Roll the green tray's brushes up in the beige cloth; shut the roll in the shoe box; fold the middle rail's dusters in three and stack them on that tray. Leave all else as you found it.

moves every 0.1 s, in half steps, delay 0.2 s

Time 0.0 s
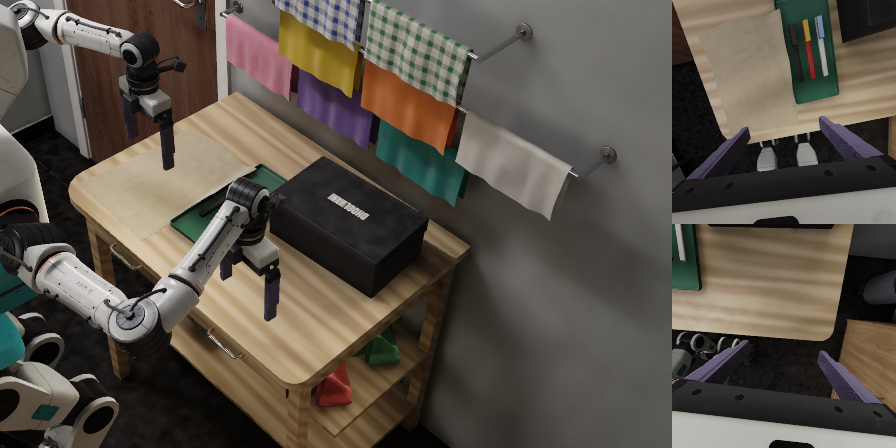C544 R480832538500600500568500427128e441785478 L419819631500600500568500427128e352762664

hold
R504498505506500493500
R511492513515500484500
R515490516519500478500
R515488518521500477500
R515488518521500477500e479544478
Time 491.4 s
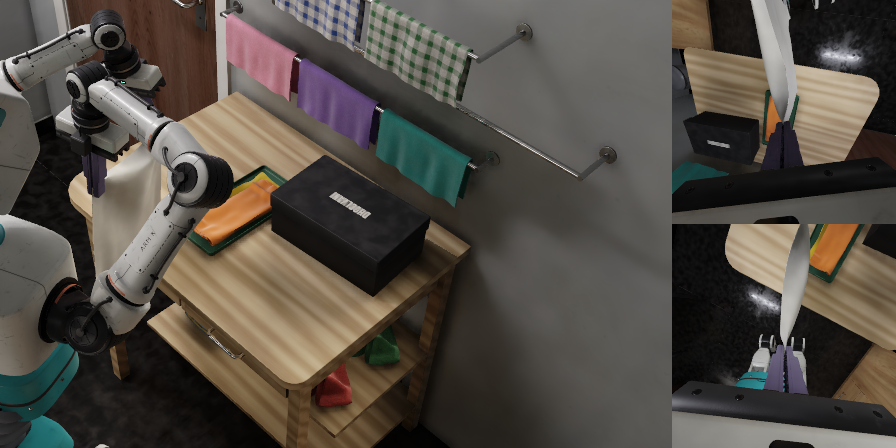C544 R402793569492600503592509461003e463733517 L423794618526596507411521541002e342760588

R502500499 B500500516
L502500499
L504500499500502500500
hold
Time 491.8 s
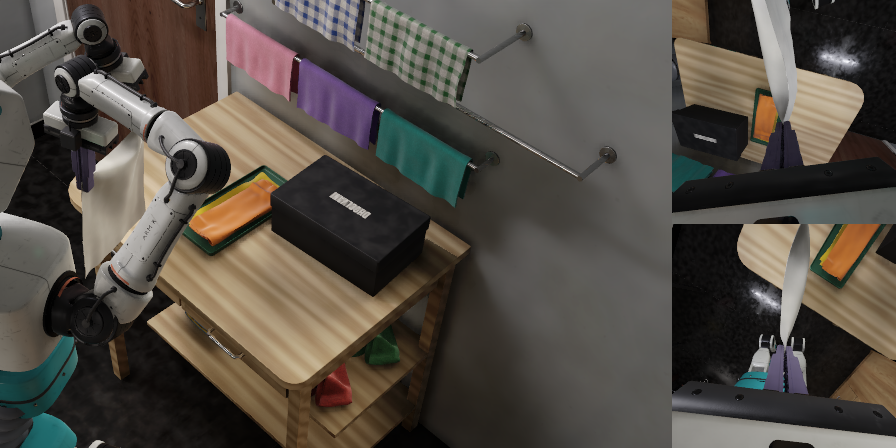C544 R398793571492600503594509466003e462733522 L416794621525596508409521536002e338760586

hold
hold
hold
hold
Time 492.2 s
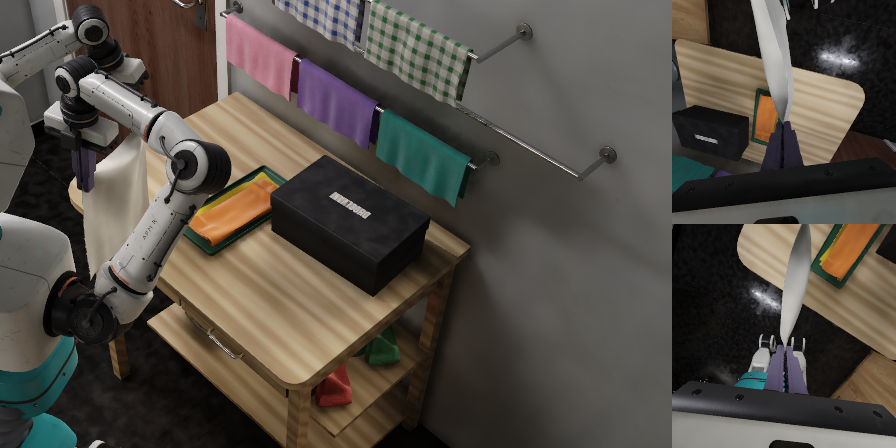C544 R398793571492600503593509466003e462733522 L417794621525596508410520538002e338760586

hold
hold
hold
hold
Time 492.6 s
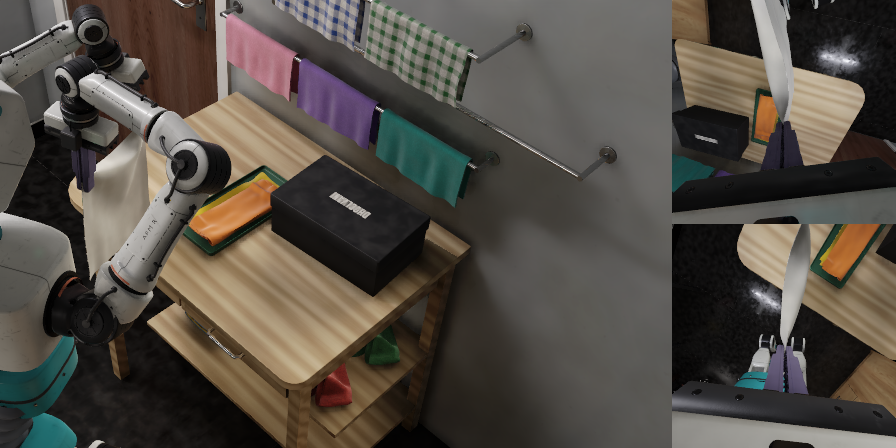C544 R398793571492600503593509466003e462733522 L417794621525596508410520538002e338760586

hold
hold
hold
hold
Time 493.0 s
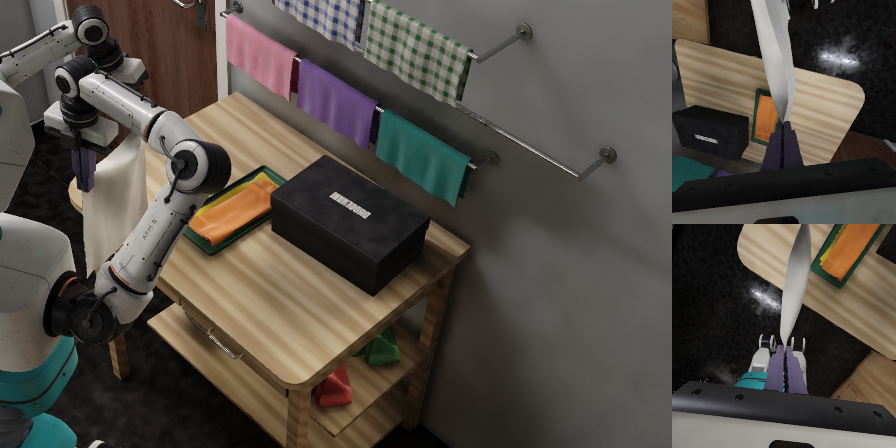C544 R398793571492600503593509466003e462733522 L417794621525596508410520537002e338760586

hold
hold
hold
hold
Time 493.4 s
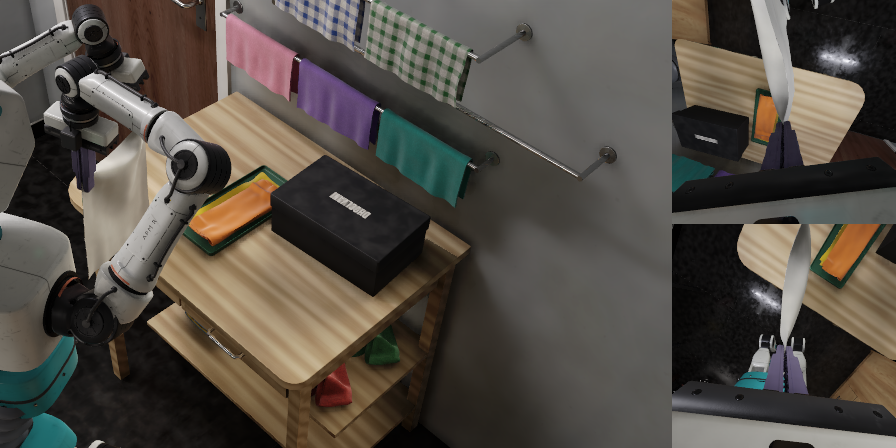C544 R398793571492600503593509466003e462733522 L417794621525596508410520537002e338760586

hold
hold
hold
hold
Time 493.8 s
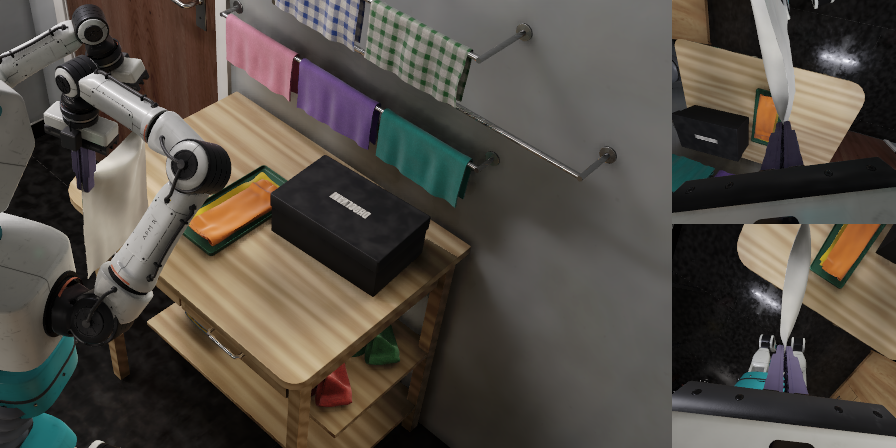C544 R398793571492600503593509466003e462733522 L417794621525596508410520537002e338760586

hold
B504500497
B513500489
B525500479
L503504503 B538499470
R503502503 B548498462
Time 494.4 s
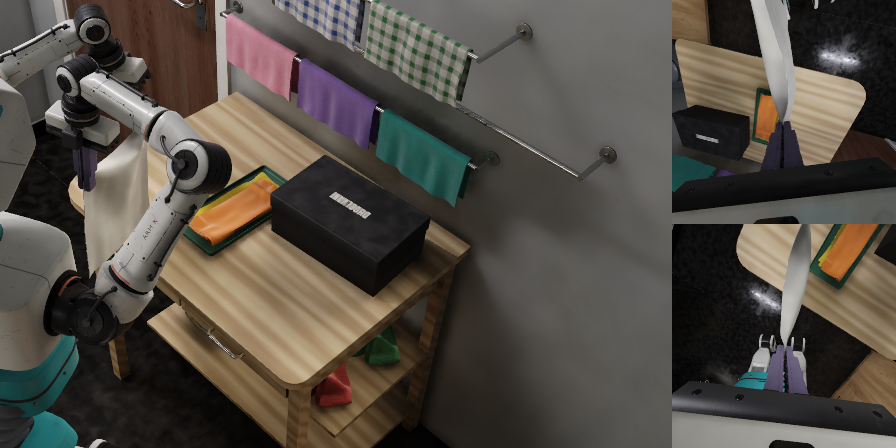C544 R401793573492600503593509464003e464733523 L420793622526596508410521540002e342760592

L503502501 B556498456
B561497451
B563497449
B563497449
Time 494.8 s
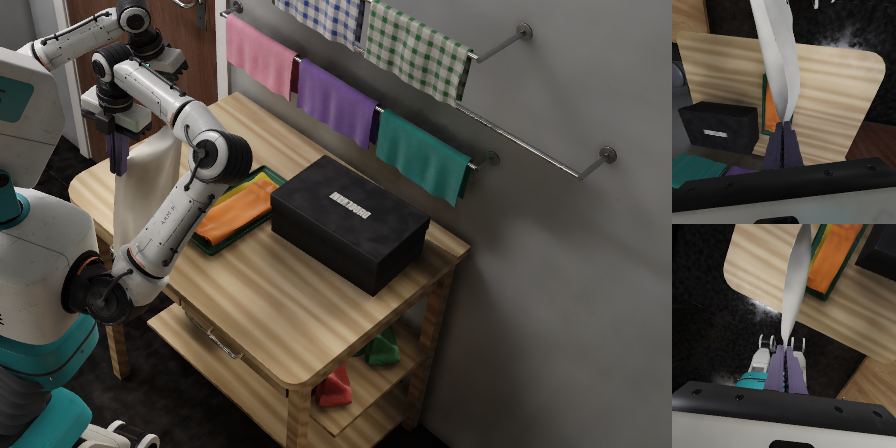C544 R417793588492600504588509453003e475733532 L443794635526596504416520550002e363760616

B560497452
B554498456
B545498463
B535499471
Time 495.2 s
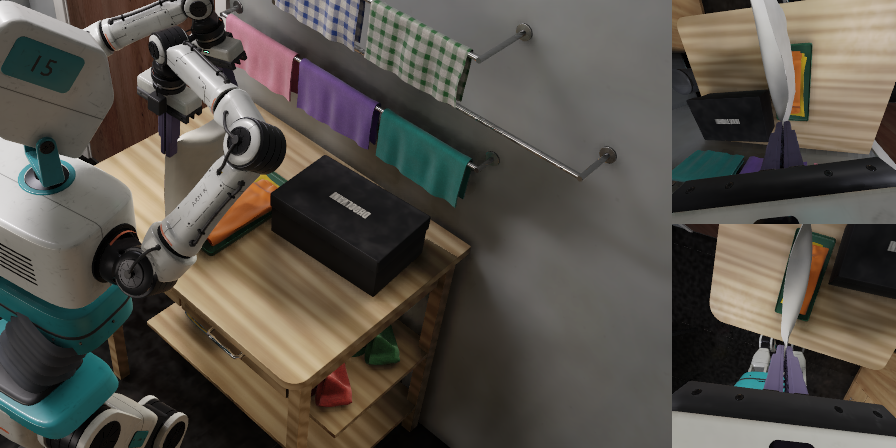C544 R440793604493600505580509440003e488733539 L472794647526597500424520562002e390760638

B524499480
B512500490
hold
L496498500
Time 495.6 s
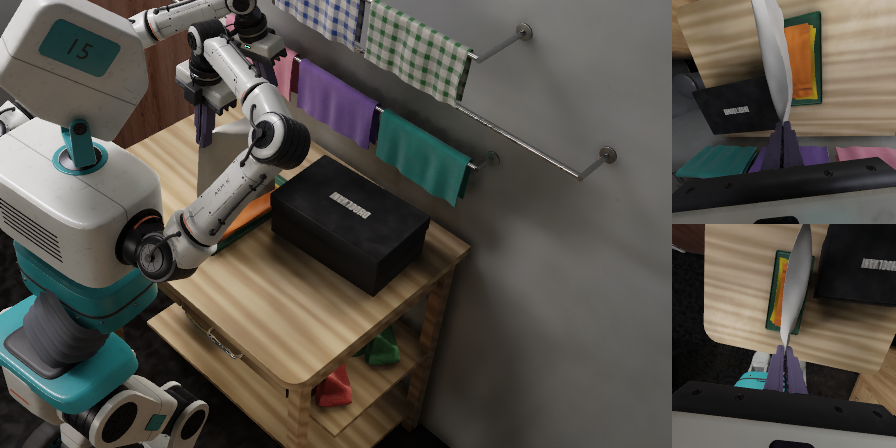C544 R453793611493600505574509434003e494733542 L489794650526597498429520568002e403760647

L498498501
hold
hold
hold
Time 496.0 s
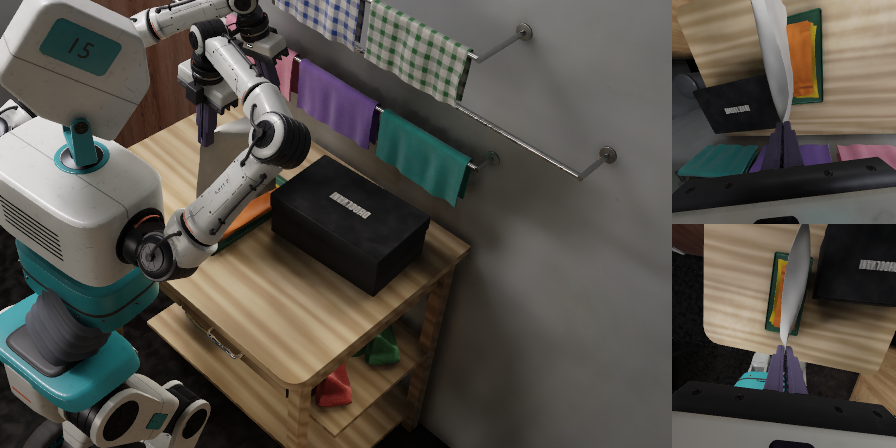C544 R453793611493600505575509434003e494733542 L488794650526596498429521568002e402760647

hold
hold
hold
hold
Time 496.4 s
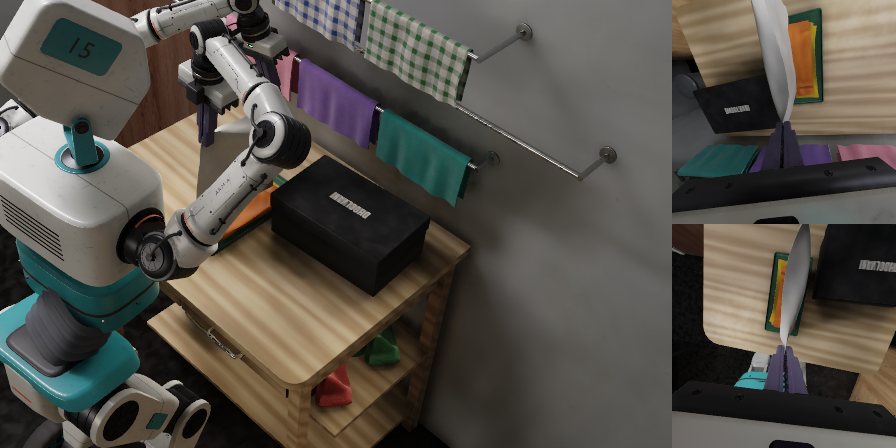C544 R453793611493600505574509434003e494733542 L488794650526596498429520568002e402760647

hold
hold
hold
hold
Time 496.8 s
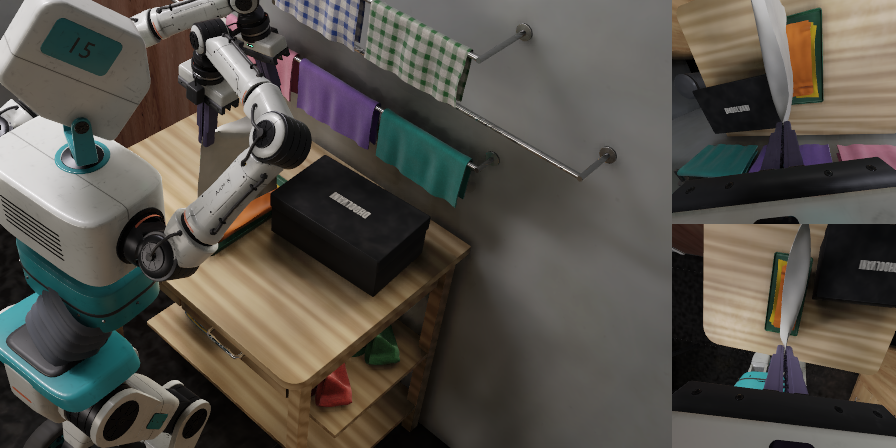C544 R453793611493600505574509434003e494733542 L488794650526596498429520568002e402760647

hold
hold
hold
hold
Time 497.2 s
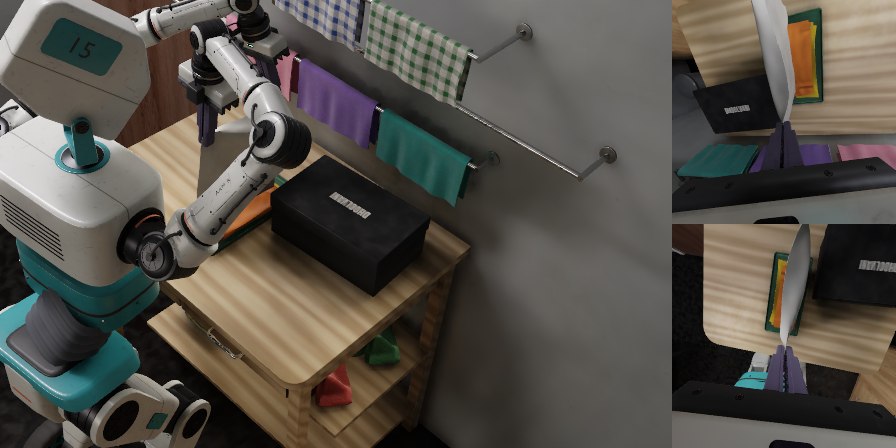C544 R453793611493600505574509434003e494733542 L488794650526596498429520568002e402760647

hold
hold
hold
hold
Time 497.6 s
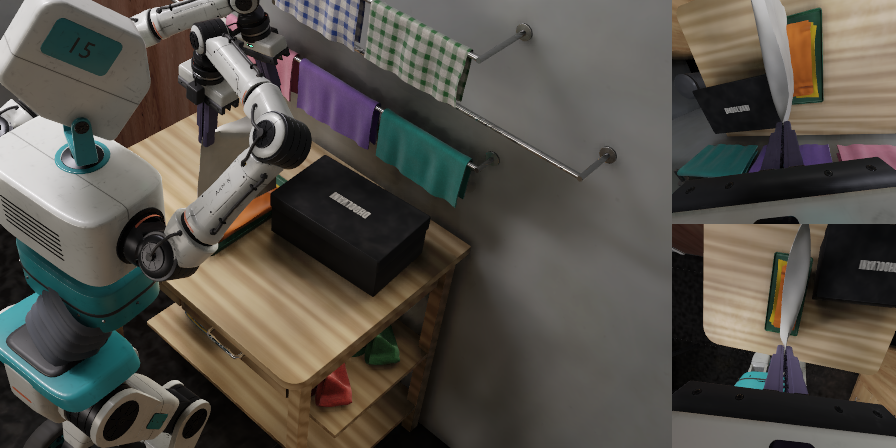C544 R453793611493600505574509434003e494733542 L488794650526596498429520568002e402760647

hold
hold
R507506497499500498500 L507504497
R512510493497502497500 L513506495499502498500
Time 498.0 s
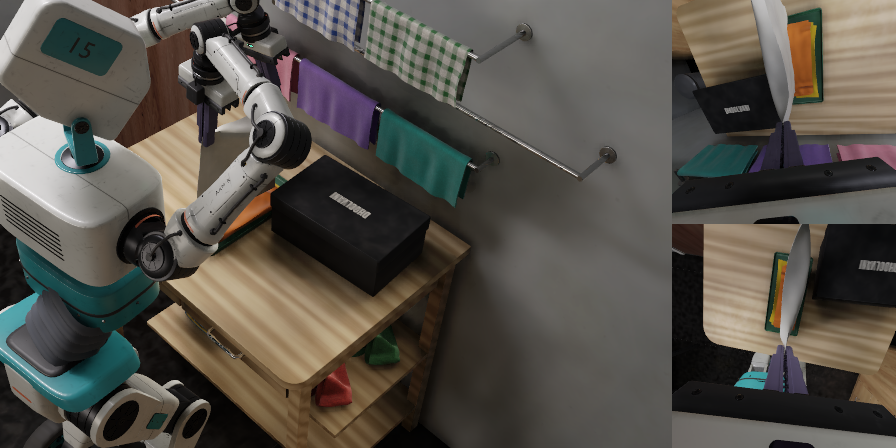C544 R453793611493600505574509434003e494733542 L488794650526596498429520568002e402760647

R516514492496502495500 L517508494
R514514492496500495500 L517506494499500498500
R514512492496500495500 L517506494499500496500
R516512492496500495500 L517508494
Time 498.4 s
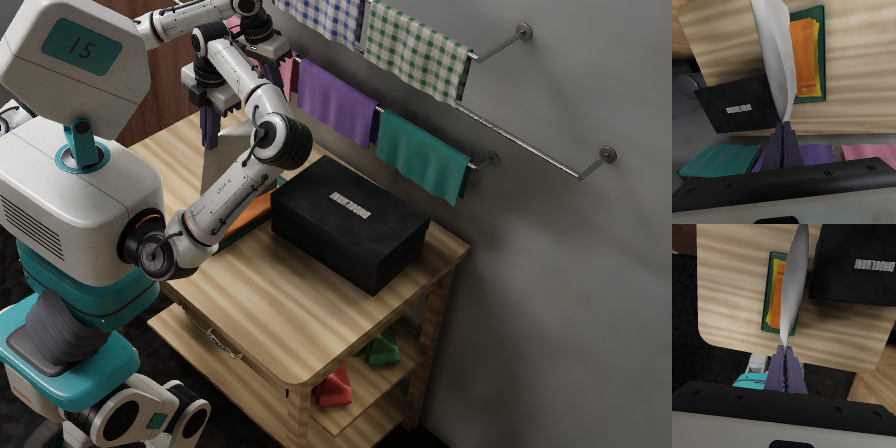C544 R456796610496600503574505433003e495734542 L491795649527596498430521568002e405760645

R514514492496500495500 L516508496
R514512492497500497500 L516506496499500498500
R509506496 L509504496
R504502499499500498500
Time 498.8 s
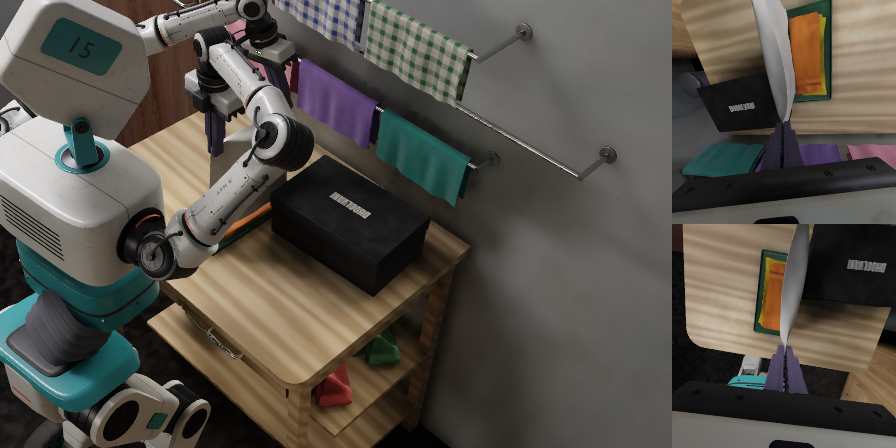C544 R459798608499600501574501433003e495735541 L495796648529596497430523568002e407762643

hold
hold
hold
hold
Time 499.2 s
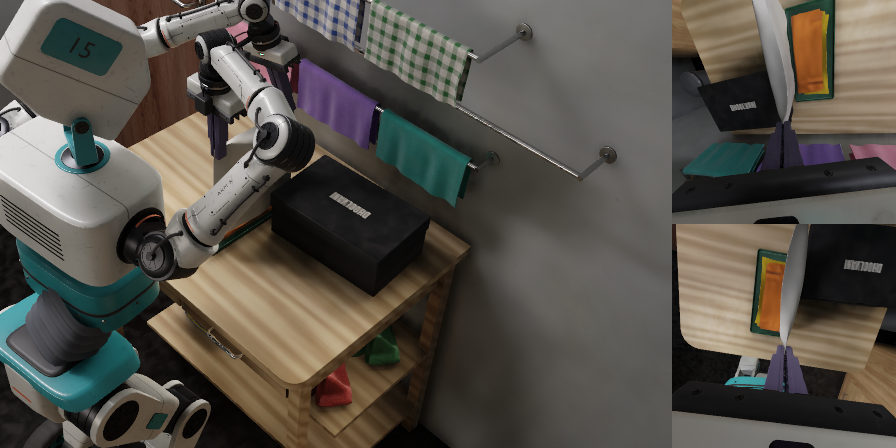C544 R460799608500600500574500433003e495735541 L495797648529596497431524568002e407762643

hold
hold
hold
hold
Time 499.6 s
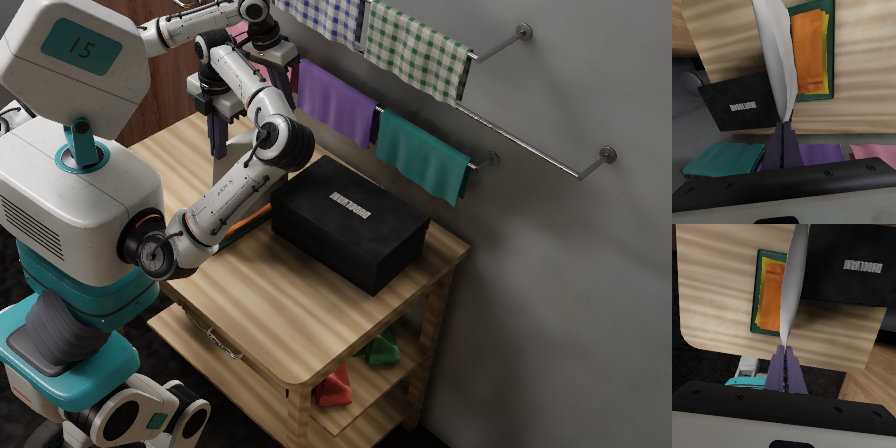C544 R460799607500600500574500433003e495735541 L495797648529596497431524568002e407762643

hold
hold
hold
hold
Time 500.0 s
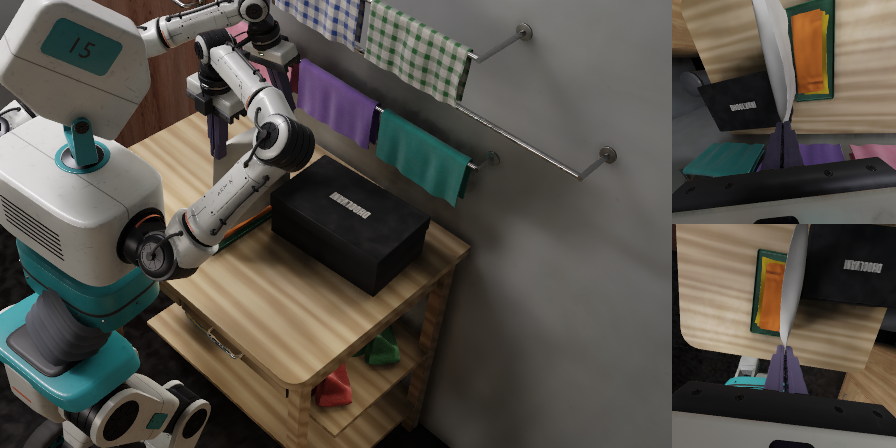C544 R460799607500600500574500433003e495734541 L495797648529596497431524568002e407762643

hold
hold
hold
hold
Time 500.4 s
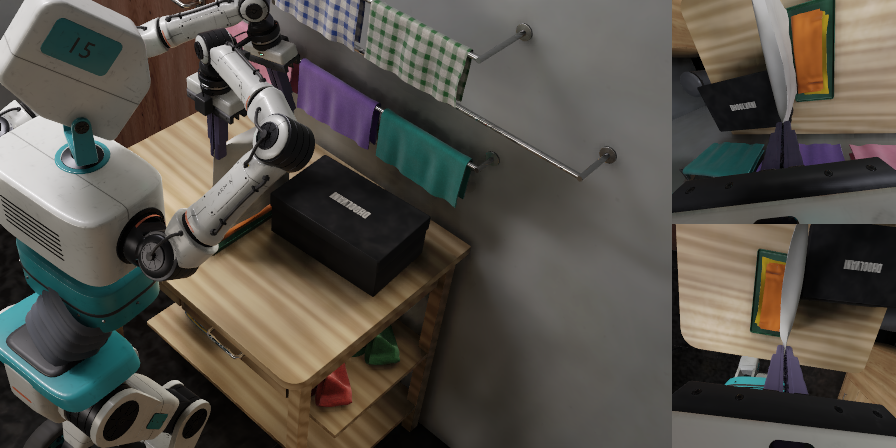C544 R460799607500600500574500433003e495734541 L495797648529596497431524568002e407762643

R498508507 L500508504
R496516512 L497516510498502501500
R493518515 L494518513
R490516514 L492518512
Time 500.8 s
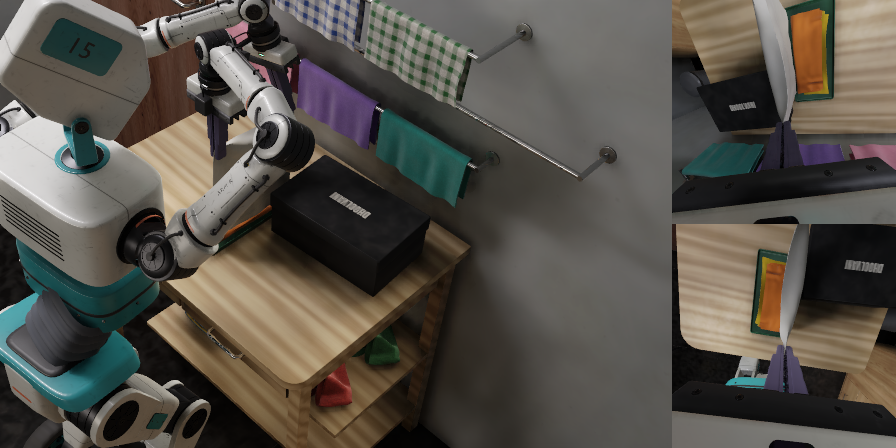C544 R459801609500600500574500433003e495735543 L495798649529596496431524568002e407763644

R487516516 L486516514498500501500
R483516517499500498500e483494523 L483516517496500501500
R477516519497500497500e476490528 L479516519497500503500
R475514520497500497500 L475516520497500503500
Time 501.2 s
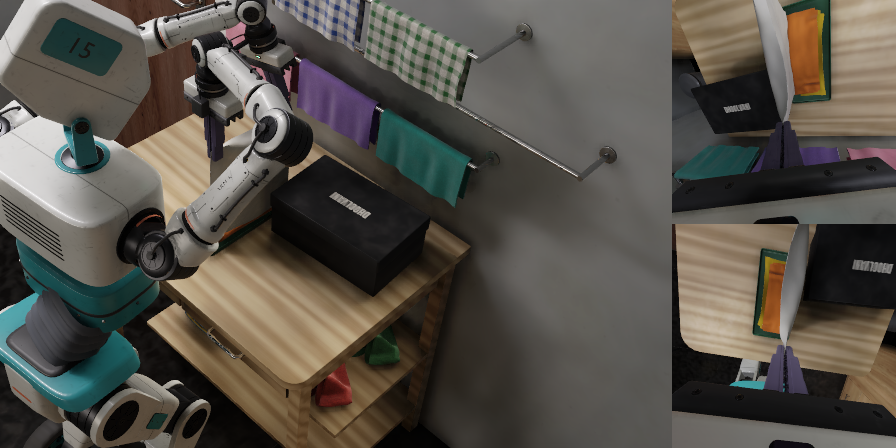C544 R456804612501600499574499433003e493735547 L493802652528596495431524568002e404765649

R476516522497500497500 L474516521497500503500
R474516523497500497500 L474516523497500503500
R472518523497500497500 L474518523497500503500
R472518523499500496500 L474518523495500504500
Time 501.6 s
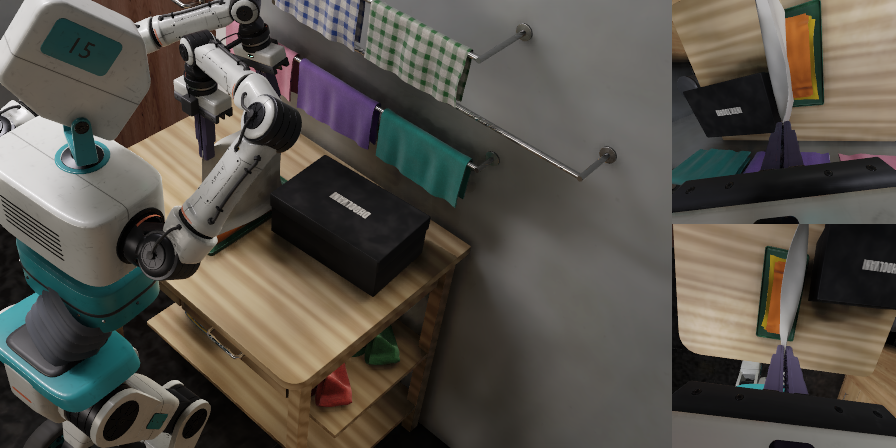C544 R451808617503600496574495433003e488734555 L487806657526596493430524567002e400768655

R472518523499500496500 L472520523e477508524
R472520523497500497500 L472520521497500503500e472508523
R474520523497500497500 L472520523497500503500
R474520521499500496500 L474520523495500504500
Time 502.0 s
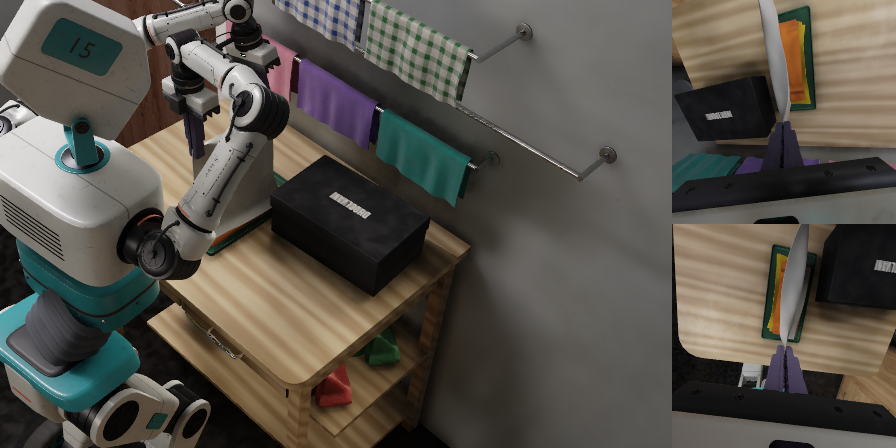C544 R445812622506600494574491433003e482734564 L481810661524597490429524567002e394770660

R475520520499500496500 L475520520
R475520520e470504528 L475520520497502503500
R477520519497500499500 L475520520
R479520519499500498500 L477520517499500503500
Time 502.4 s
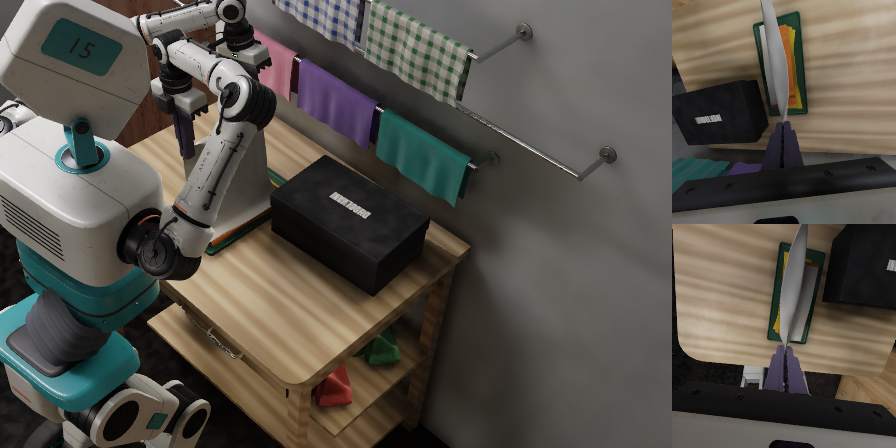C544 R439816626509599492574488433003e476736571 L476814666522597488429525566002e390773664

R479520519499500498500 L479520519499500503500
R478518517499500498500 L480518516
R486512509 L488510509498500501500
hold
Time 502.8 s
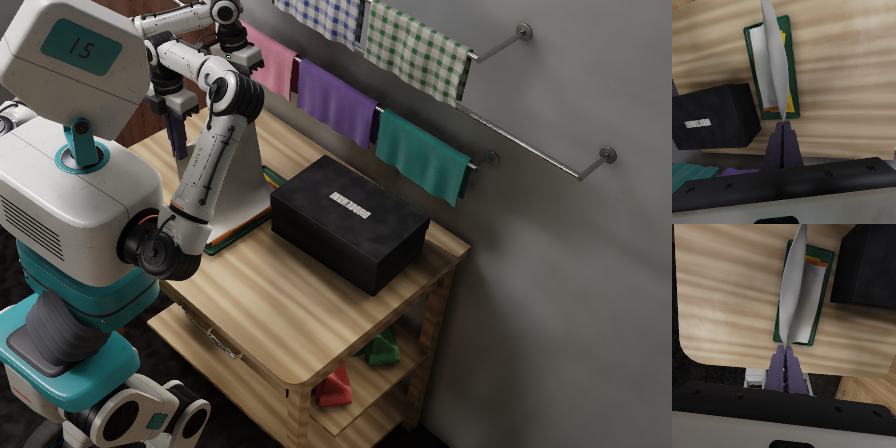C544 R435821630510599491574486434003e471738577 L471819670520597487429524566002e386776667

L500500500
hold
hold
hold
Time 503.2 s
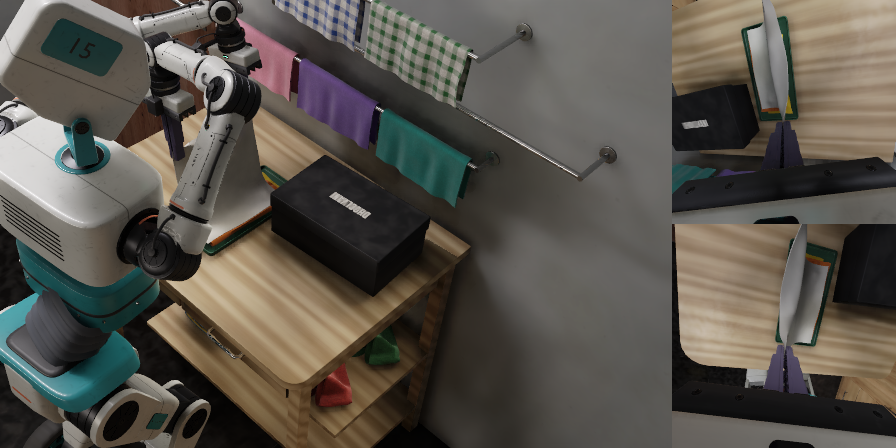C544 R434821630510599491573486434003e471738577 L470819670520597486429524566002e386776667

hold
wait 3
R508500493501500502500 L506500493
R514500486501500504500 L514500486501498502500
R519500482503500503500 L518500480503498503500
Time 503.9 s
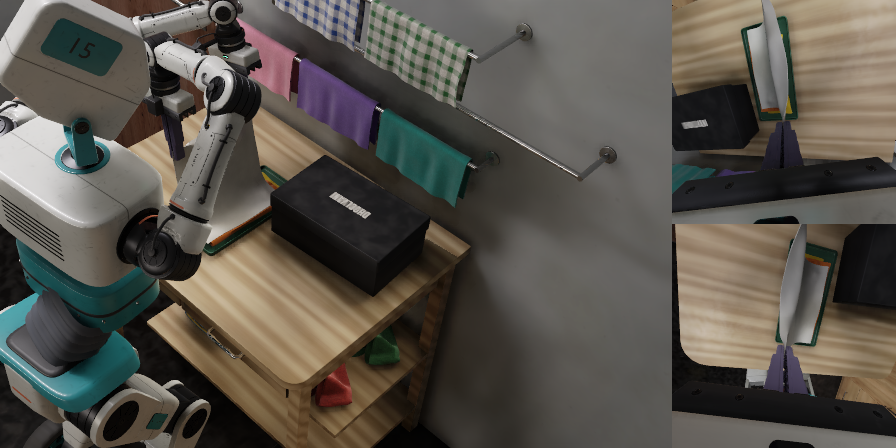C544 R435821630510599491574487434003e472738576 L471819670520597486429525566002e386776667

R519500482503500503500 L518502478503500503500
R518500480504500505500e527490470 L516502481503500501500
R520502480504500505500 L518502480503500501500
R519504478505500507500 L519504478503500501500
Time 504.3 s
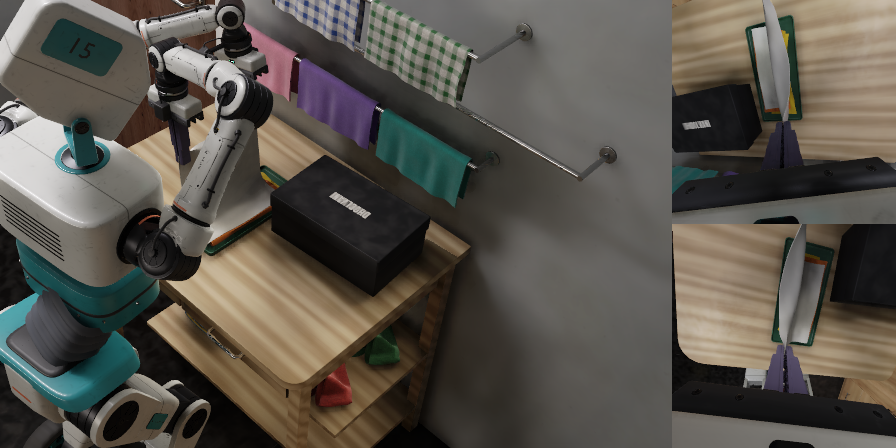C544 R439821626507600494574491433003e478737571 L474819666518598488428522565002e391776664

R521506475505500507500 L521508477504500500500
R522510474507500506500 L521512477e515494488
R521514477507500506500 L521516475
R519514478505500507500 L521516477502500499500
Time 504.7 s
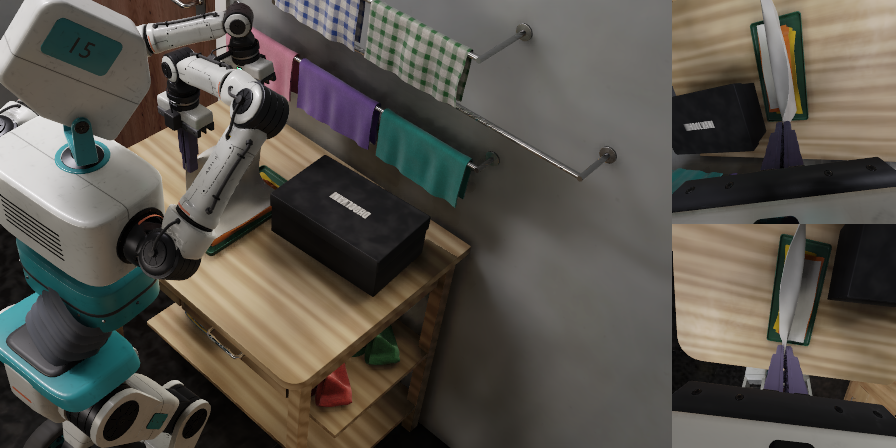C544 R443823621502600498574498433003e486736564 L479821661518598490427520566002e395775661

R519516478504500505500 L520518480
R518518480503500503500 L518518480
R516520481501500504500 L518522480
R516524481501500504500e518506480 L517524483
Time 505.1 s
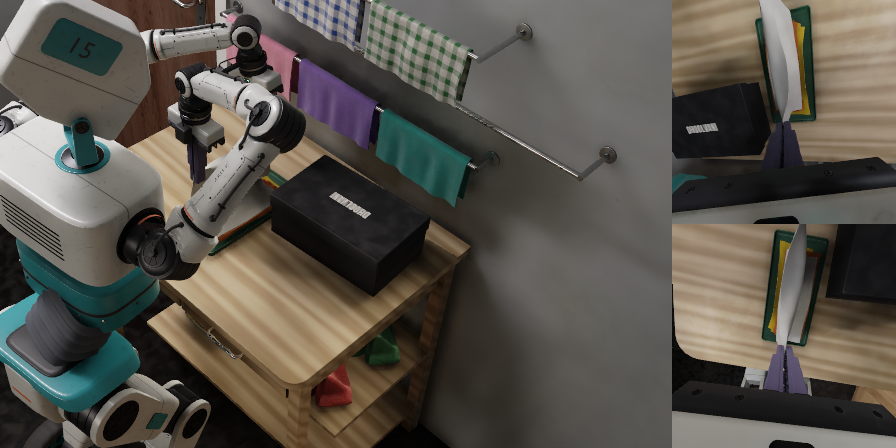C544 R447826616498600502574503433003e492738557 L483825656518598491428519566002e398776659

R517524483 L515524484
R509514490 L509514490
L503506497
R500500500500500500500
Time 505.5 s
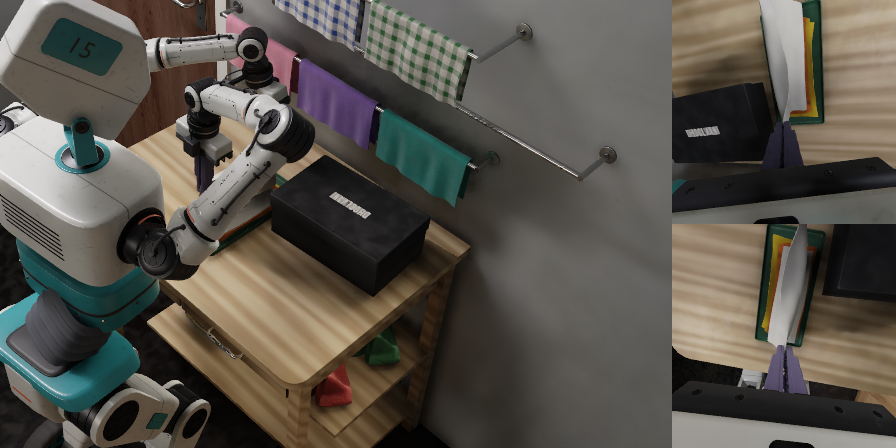C544 R451831613496600503574505433003e496739554 L486829653518598491427519566002e401778657

hold
hold
hold
hold
